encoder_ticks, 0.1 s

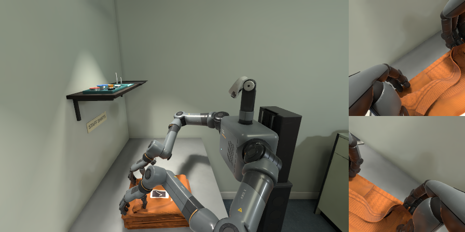R joints 73 52 -85 110 40 -64 91, 607 -43 102, 1 9 -100, 100 -2 0, 28, tips 17 23 124, 25 66 125, 6 68 125, -15 69 121. L joints 43 54 -55 115 34 -71 68, 592 119 95, -1 -7 -100, -100 3 1, 62, tips 17 -7 124, 27 -84 125, 6 -87 124, -16 -89 121. Torso joints 630. Base. Camera 429 732 722, -4 -95 -29, -100 5 -2
2873,2644,1080,3301,2508,1325,3087,28,17,23,124,25,66,125,6,68,125,-15,69,121,2536,2666,1424,3357,2435,1241,2820,62,17,-7,124,27,-84,125,6,-87,124,-16,-89,121,630,0,0,2048

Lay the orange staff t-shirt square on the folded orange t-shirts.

2874,2644,1081,3301,2509,1325,3086,19,17,28,124,24,60,125,6,63,125,-15,64,121,2536,2666,1424,3356,2436,1241,2820,54,17,-11,124,27,-79,125,6,-82,124,-16,-85,121,630,0,0,2048
